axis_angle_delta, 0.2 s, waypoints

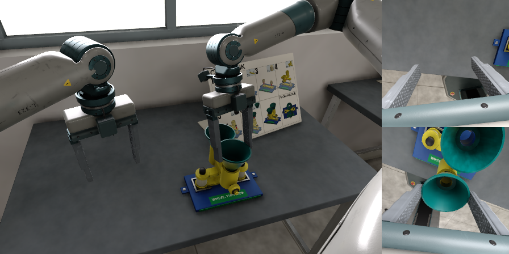R 433 -143 191, -31 2 -95, -7 -100 0, 92. L 543 145 206, 0 -1 -100, -7 -100 1, 102. Camera 116 246 638, 63 -48 -61, -59 -81 3

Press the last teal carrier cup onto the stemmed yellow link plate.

right position: 0.0 0.0 -1.1; gripper: 8.2
left position: 0.0 0.0 0.0
